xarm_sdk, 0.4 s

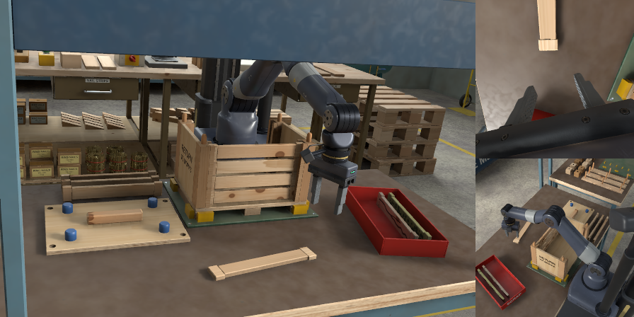R 674 14 124, 0 1 -100, -91 -41 0, 60. Base. Camera 1649 -642 635, -87 36 -34, 35 93 10
arm.set_servo_cartesian([673.7, 13.8, 123.6, 180.0, 0.5, -65.9])
arm.set_gripper_position(465)
base.move(0.0, 0.0, 0.0)

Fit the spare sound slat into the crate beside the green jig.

arm.set_servo_cartesian([695.3, -66.7, 135.3, 179.8, 0.1, -79.9])
base.move(0.0, -0.1, 0.0)
